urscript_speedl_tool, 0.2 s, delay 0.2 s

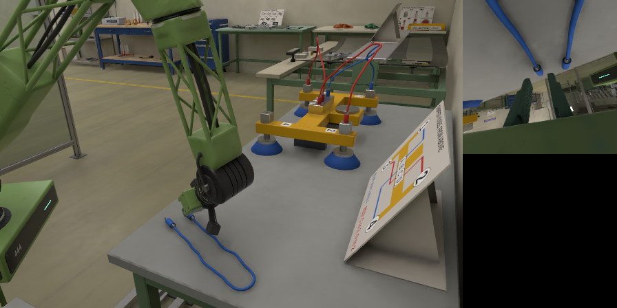R -120 499 781, -40 70 59, -83 0 -56, 30. Base. Camera 533, -1 40 91, 100 4 0

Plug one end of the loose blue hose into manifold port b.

speedl(in_tool([0.014, 0.001, 0.051, -0.03, 0.00, -0.01]), a=5)
rq_move(182)
set_base([0.000, 0.000, 0.00])
